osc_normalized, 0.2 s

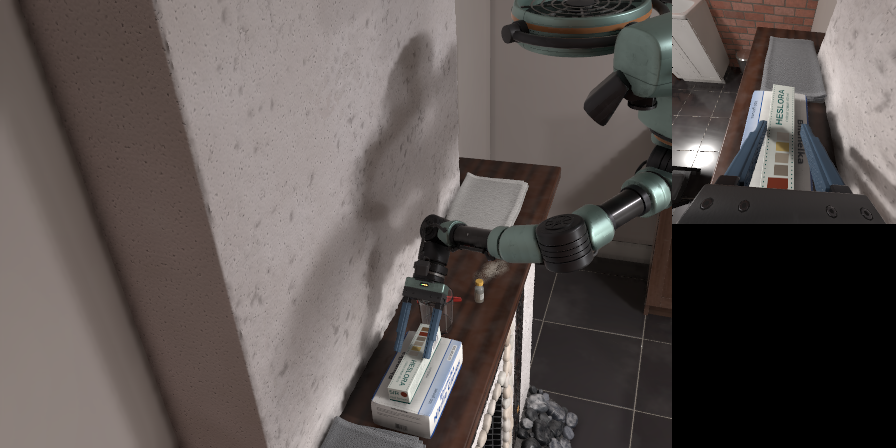R 584 -86 116, 54 50 -68, 68 -73 0, 49. Camera 990 859 1096, -24 -80 -54, -93 36 -12

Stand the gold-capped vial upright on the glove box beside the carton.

[-0.098, -0.212, 0.073, -0.001, 0.000, -0.163, -0.03]
